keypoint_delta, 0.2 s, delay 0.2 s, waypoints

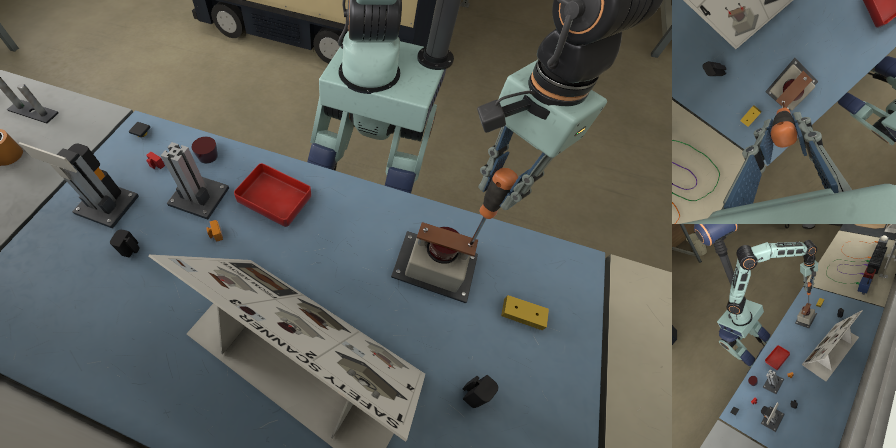R 248 479 368, 0 100 -1, -59 0 81, 31. Base. Camera 1573, 0 84 53, 100 0 0

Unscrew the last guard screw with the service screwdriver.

R497496497489500538511500465 B500500500
